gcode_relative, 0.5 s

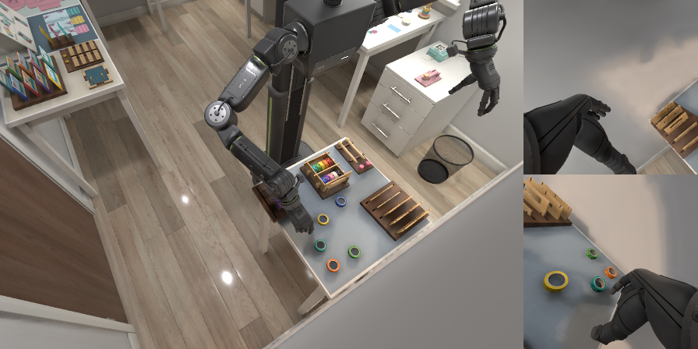R 521 -394 73, 4 7 -100, 99 11 5, 39, tips 13 4 105, 13 74 106, 5 37 62, -9 35 55, -18 33 50. L 561 91 437, 0 0 -100, -100 0 0, 81, tips 13 10 103, 18 -89 104, 3 -90 105, -11 -90 102, -24 -88 86. Base. Camera 760 -721 986, -45 29 -84, 53 85 1

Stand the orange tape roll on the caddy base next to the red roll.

T1 G91 G1 X102.5 Y16.3 Z-22.4 A-30.3 B-2.2 C4.8 S38.5
T1 M100 (ring) 0.0 -1.0 1.1
T2 G91 G1 X0.1 Y0.3 Z0.0
